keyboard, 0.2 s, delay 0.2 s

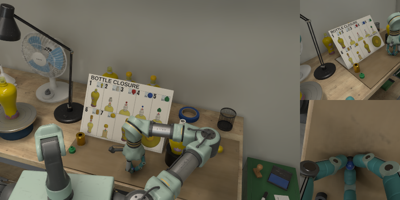R -19 988 840, 0 100 0, 43 0 90, 11, tips 0 -13 147, 12 7 147, -12 7 147. L -544 661 770, 78 8 62, 60 -32 -73, 142, tips 0 82 147, 71 -41 147, -71 -41 147. Base. Camera 1016, 3 59 81, 100 -6 0

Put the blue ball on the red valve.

R> d3 r18 w1 e1 x11 thumb 0 1 -1 index -2 -1 -1 middle 2 -1 -1
